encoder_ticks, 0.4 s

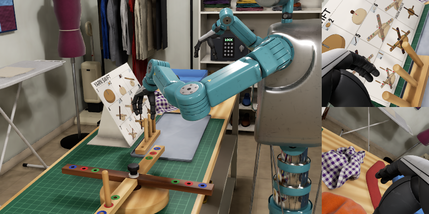R joints 57 50 -22 116 47 -107 42, 505 -335 276, 0 0 -100, 98 -20 0, 96, tips 15 -12 123, 21 106 124, 4 106 125. L joints 60 52 -54 107 55 -68 26, 537 232 141, 0 0 -100, -93 37 0, 70, tips 15 -4 124, 24 -89 126, 6 -89 125. Torso joints 321. Base. Camera -201 1489 624, 45 -84 -30, -89 -46 -3
2695,2619,1799,3367,2587,835,2530,96,15,-12,123,21,106,124,4,106,125,2731,2637,1432,3264,2671,1277,2346,70,15,-4,124,24,-89,126,6,-89,125,321,0,0,2048

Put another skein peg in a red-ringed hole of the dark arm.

2695,2619,1800,3367,2587,835,2530,96,15,-12,123,21,106,124,4,106,125,2700,2636,1424,3253,2648,1311,2344,48,15,-17,124,24,-78,126,6,-77,125,321,0,0,2048
